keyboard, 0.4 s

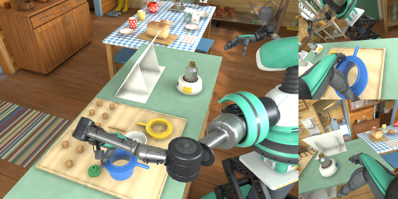R 506 656 1274, -57 65 -50, -68 -4 73, 96, tips 15 -12 123, 21 106 124, 4 106 125, -13 107 122, -28 104 102. L -111 741 554, 0 100 -2, -89 -1 -45, 96, tips 15 25 117, 22 -117 117, 4 -117 120, -13 -114 118, -28 -108 100. Base. Camera 858, 0 63 78, 100 0 0

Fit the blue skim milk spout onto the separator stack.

L> d35 r21 w61 q9 thumb 0 1 -1 ring 0 1 0
